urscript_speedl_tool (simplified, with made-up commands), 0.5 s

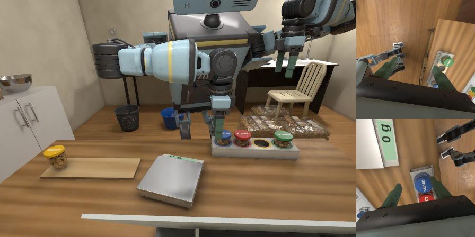R 115 274 479, 0 100 1, 12 -1 99, 74. L 396 137 656, -1 100 0, -16 0 -99, 92. Base. Camera 377, -2 44 90, 100 5 0

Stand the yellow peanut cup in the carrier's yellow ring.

right: speedl(in_tool([0.235, -0.051, -0.007, 0.00, 0.00, -0.03]), a=5)
right: rq_move(83)
left: speedl(in_tool([0.000, 0.000, 0.000, 0.00, 0.00, 0.00]), a=5)
left: rq_move(42)
set_base([0.000, 0.000, 0.000])
